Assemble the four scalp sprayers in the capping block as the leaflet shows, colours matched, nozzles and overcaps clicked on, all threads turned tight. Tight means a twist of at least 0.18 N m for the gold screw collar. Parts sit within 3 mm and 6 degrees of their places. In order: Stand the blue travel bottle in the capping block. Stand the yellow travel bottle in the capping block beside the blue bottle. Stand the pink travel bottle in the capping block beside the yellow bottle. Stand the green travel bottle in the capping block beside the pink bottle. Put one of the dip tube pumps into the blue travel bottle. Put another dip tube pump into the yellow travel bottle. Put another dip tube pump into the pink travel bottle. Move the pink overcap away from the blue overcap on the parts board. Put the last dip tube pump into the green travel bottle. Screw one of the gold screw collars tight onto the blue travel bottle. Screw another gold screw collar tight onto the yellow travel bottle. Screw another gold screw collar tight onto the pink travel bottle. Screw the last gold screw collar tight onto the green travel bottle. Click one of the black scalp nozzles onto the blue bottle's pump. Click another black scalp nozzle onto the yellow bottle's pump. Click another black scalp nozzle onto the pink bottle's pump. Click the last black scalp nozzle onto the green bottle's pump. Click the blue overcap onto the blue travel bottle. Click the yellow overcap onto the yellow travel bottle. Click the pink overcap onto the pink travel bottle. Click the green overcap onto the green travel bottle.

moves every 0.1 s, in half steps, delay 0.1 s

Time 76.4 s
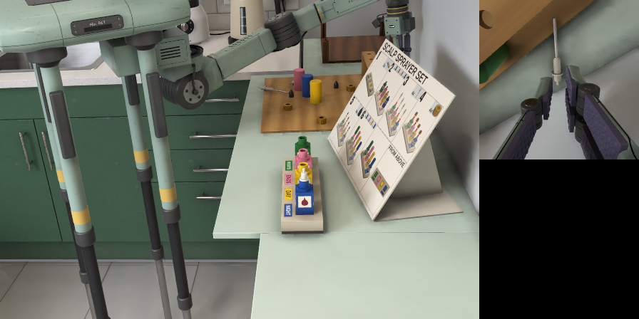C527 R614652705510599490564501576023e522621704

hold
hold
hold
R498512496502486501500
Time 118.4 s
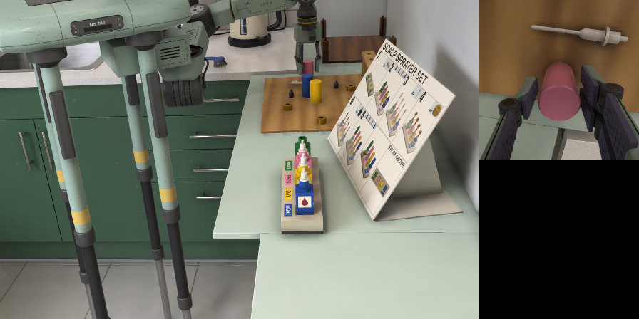C527 R544663740500600500400500491054e456620745

hold
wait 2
R500474500
R498446499500504500500
R493428492500520500500
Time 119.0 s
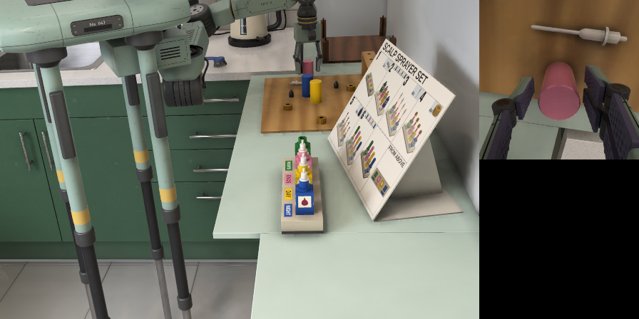C527 R544661740500600500400500490054e456619745

R487428487500536500500e500472490
R479446481500552500500e492480494
R475472477500564500500e486500502
R473496476500570500500e480500502
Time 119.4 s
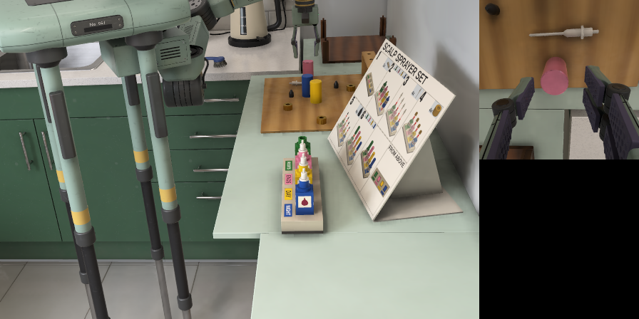C527 R541647737500600500402500520054e455615744

R475506477499570502476e474496500
R473510476499570502500e478504503
R473510476500570500500e476502501
R473512476500570500500e473496499
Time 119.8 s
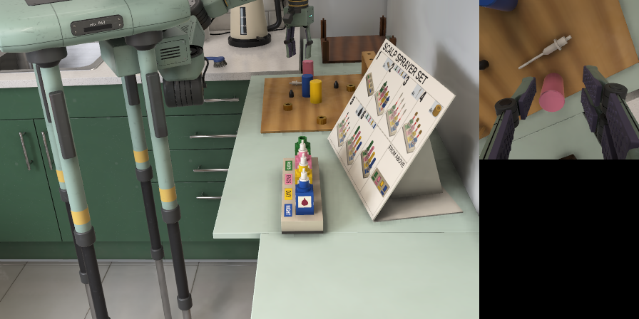C527 R535648732500600500424500565043e450615744

R473510476500570500500e476504501
R475510477499564502500e482510504
R479510481499556502500e478496498
R487506487499534502500e484488495
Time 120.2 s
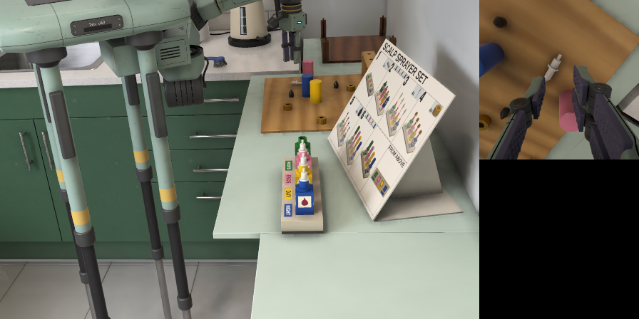C527 R530650727500600500463500593030e445615744

hold
R500500500500502500500
hold
R500502500
